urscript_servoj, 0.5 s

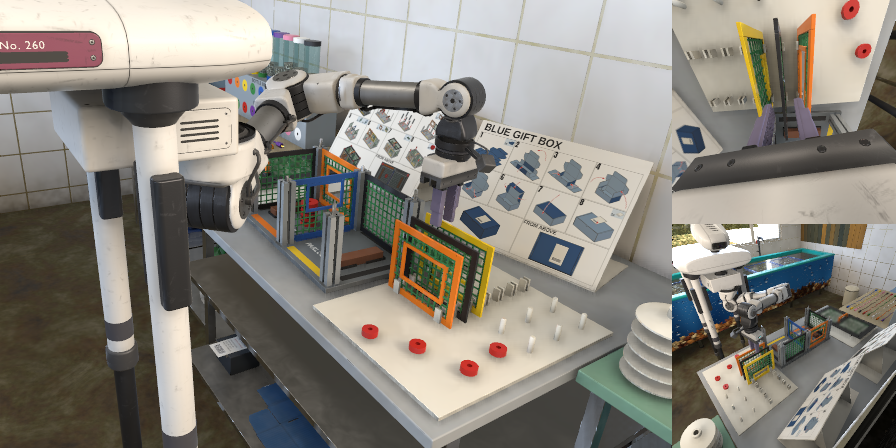R joints -46 103 76 114 72 98 10, 655 -95 988, 0 1 -100, -99 -16 0, 29. Torso joints 583. Base. Camera -85 -803 1405, 53 75 -41, 83 -55 6
servoj([-0.8074, 1.8056, 1.3237, 1.9890, 1.2539, 1.7020, 0.1820])
rq_move(189)
set_torso([0.583])
set_base([0.000, 0.000, 0.0000])

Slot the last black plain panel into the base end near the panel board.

servoj([-0.7109, 1.8006, 1.3391, 1.9617, 1.2722, 1.6940, 0.2700])
